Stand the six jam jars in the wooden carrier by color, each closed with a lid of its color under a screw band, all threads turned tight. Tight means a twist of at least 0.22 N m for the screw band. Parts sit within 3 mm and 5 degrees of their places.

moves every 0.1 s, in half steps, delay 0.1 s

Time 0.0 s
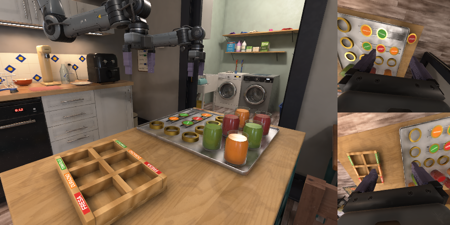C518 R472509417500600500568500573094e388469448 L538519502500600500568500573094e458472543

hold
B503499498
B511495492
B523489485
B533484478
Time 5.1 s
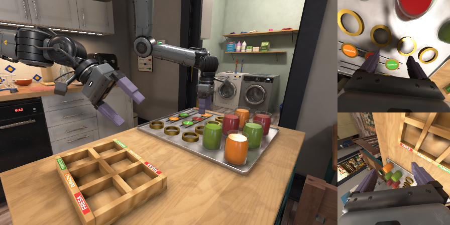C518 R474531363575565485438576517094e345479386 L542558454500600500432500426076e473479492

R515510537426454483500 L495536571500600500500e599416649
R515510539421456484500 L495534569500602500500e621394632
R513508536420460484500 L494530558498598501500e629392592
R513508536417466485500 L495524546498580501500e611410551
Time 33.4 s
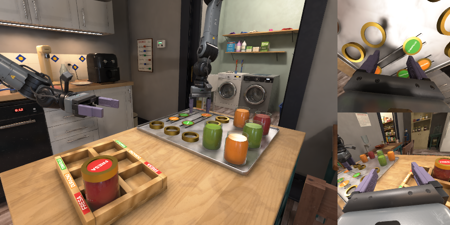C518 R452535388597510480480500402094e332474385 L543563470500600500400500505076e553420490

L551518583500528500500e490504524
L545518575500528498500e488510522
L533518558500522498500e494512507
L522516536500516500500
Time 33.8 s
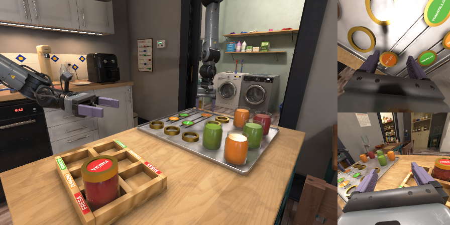C518 R452535388597510480480500402094e332474385 L553567488500600500403500526076e551422494

L513510516
L504502507500502500500
hold
hold
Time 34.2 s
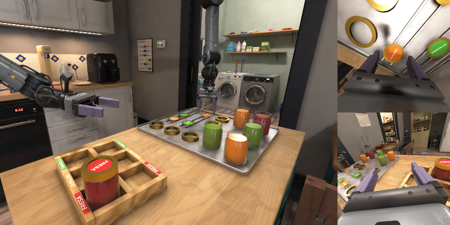C518 R452535388597510480480500402094e332474385 L555569492500600500405500531076e551423494

hold
hold
L500516498
L500532498
L499530498
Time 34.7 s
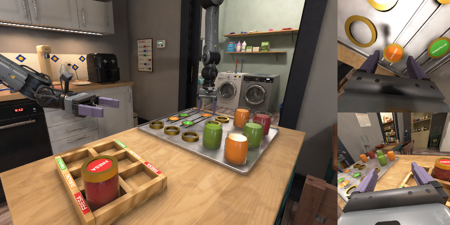C518 R452535388597510480480500402094e332474385 L555571492500600500405500531076e551427492

L500520500500500500479
hold
L500502498
hold
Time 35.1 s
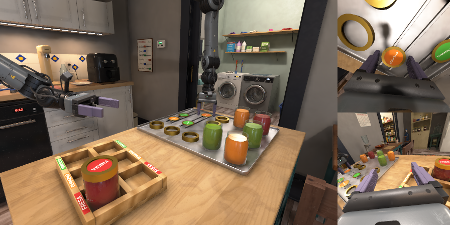C518 R452535388597510480480500402094e332474385 L555575491500600500405500531076e550429490

L500500500
hold
L500498500
L500480498
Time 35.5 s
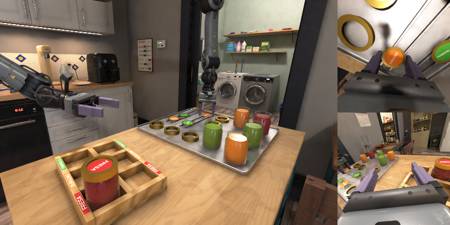C518 R452535388597510480480500402094e332474385 L555575491500600500405500531063e550429490

L506458493500496500500
L524444477500478500500
L539438458500456500500
L549440444500434502500
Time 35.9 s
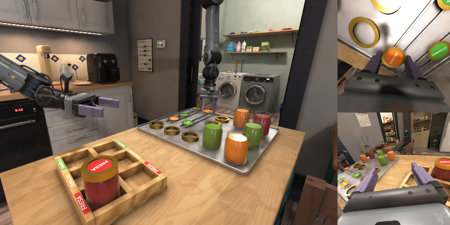C518 R452535388597510480480500402094e332474385 L559565488501600500402501519063e552419495

L557444438500420502500
L560450435502414500500
L560454433502414500500
L560460433500414500500
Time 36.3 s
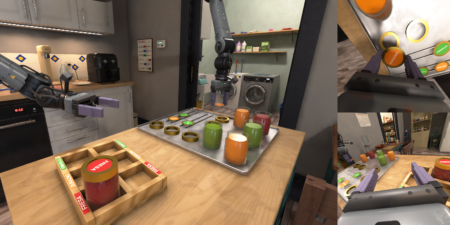C518 R452535388597510480480500402094e332474385 L572553474500600500409500459063e553413496

L562464433500412500500
L560470435500412500500
L554478441500416500500
L540492456500432500500
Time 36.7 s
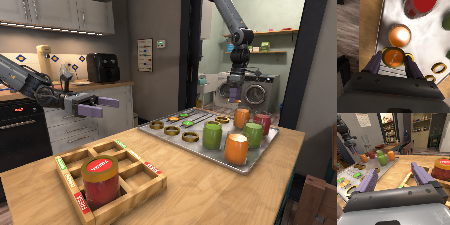C518 R452535388597510480480500402094e332474385 L585545459500600500455500411063e554415490

L526502470500452500500e508514467
L513504483500476500500
L506502493500494498500
hold
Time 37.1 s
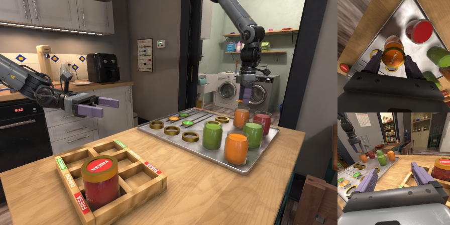C518 R452535388597510480480500402094e332474385 L590545453500600500483500401063e555417486

L500500502500500500500
L500502502
L502512500
L500522500
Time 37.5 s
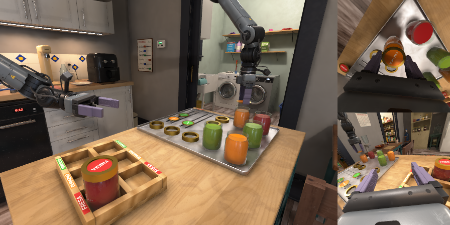C518 R452535388597510480480500402094e332474385 L590546454500600500484500401063e555418485

L498530500
L500532502
L500522500
L500510500500500500513
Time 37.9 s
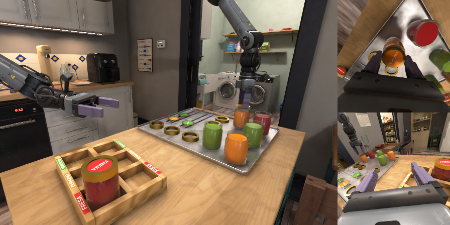C518 R452535388597510480480500402094e332474385 L590552454500600500483500401063e555422482

hold
L500502500
hold
hold
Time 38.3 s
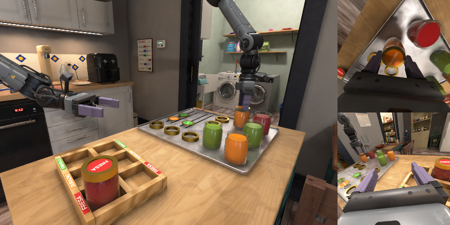C518 R452535388597510480480500402094e332474385 L591553454500600500483500401076e555423482

hold
L500496500
L500478500
L500458500500496500510
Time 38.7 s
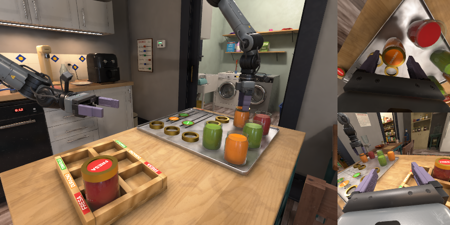C518 R451535388597510480480500402094e332474385 L590552454500600500483500401076e555421483

L499434504500482500500
L494418509500466500500
L487412517500450500500
L479418528500438500500
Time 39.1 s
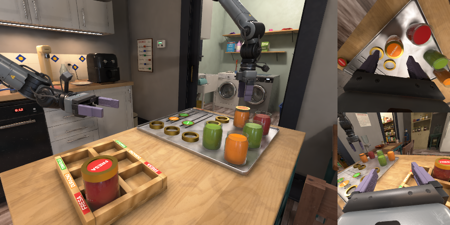C518 R452535388597510480480500402094e332474385 L589536455500600500502500400083e554410494

L464446545500432502500
L455482557500432502500
L455528557500432502500
L462564546500434500500
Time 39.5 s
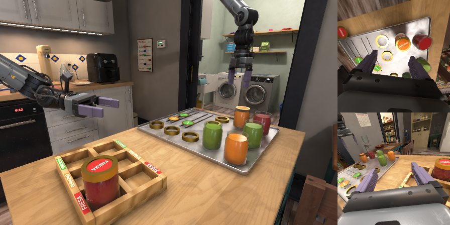C518 R452535388597510480480500402094e332474385 L581528465500600500552499414086e550402504

L471582534500434500500
L479588526500432500500
L485592519500432500500
L488592514500434500500
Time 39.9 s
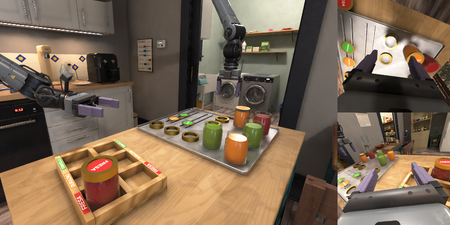C518 R452535388597510480480500402094e332474385 L575546473500600500588500452086e552411498

L494586509500434500500
L497576505500434500500e500560459
L497560503500446500500
L500542500500462500500
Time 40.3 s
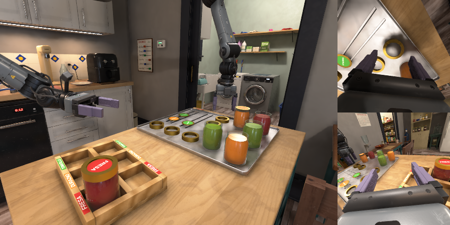C518 R452535388597510480480500402094e332474385 L574565474500600500600500499086e552425489

L500522502500480500500
hold
hold
hold
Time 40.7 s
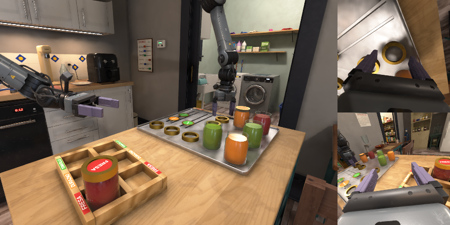C518 R452535388597510480480500402094e332474385 L574569475500600500599500512086e552428488

L500520500
L500538500
L498536500
L500524500500500500474
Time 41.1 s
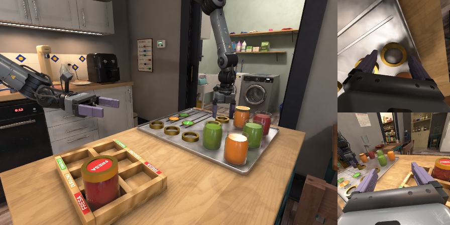C518 R451535388597510480480500402094e332474385 L574574474500600500599500512086e550433485

hold
L500502500
hold
hold
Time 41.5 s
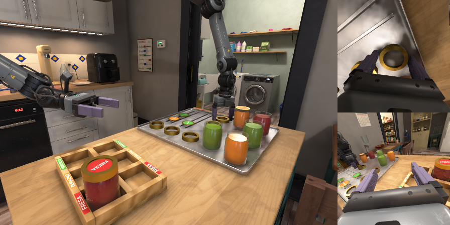C518 R452535388597510480480500402094e332474385 L574576474500600500599500512073e550435484

hold
L500498500
L500480500
L500456500500496500500
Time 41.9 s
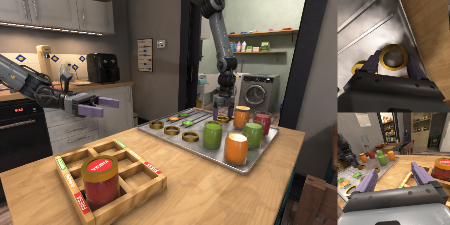C518 R451535388597510480480500402094e332474385 L573575474500600500599500512072e550433485

L505432497500474500500
L506414493500448500500
L512408486500426500500
L520410476500410500500
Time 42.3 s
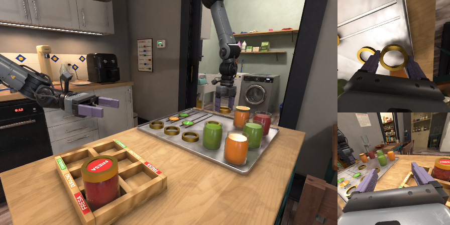C518 R452535388597510480480500402094e332474385 L575557473501600500588499547072e552418494

L534426457500402502500
L544446441500400502500
L549476436500400502500
L548504440500404500500e509532457
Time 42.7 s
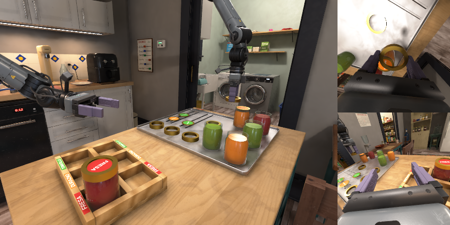C518 R452535388597510480480500402094e332474385 L584545462500600500531500595072e553415494

L535516451500422500500e510534453
L525516465500444500500
L514510485500470500500
L503504497
